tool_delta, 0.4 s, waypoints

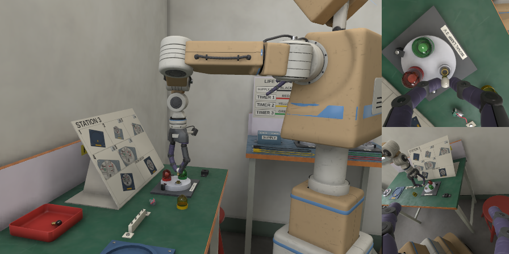R 381 29 1282, -83 50 -26, -2 44 90, 126, tips 0 -74 146, 0 74 147. L -40 311 934, 1 100 -1, 68 -2 -73, 9, tips 0 13 146, 0 -12 146. Base. Camera 395, 0 17 99, 100 -1 0

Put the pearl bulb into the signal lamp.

R500501500 L499499524495502499491t500487495i500518492 B500500500
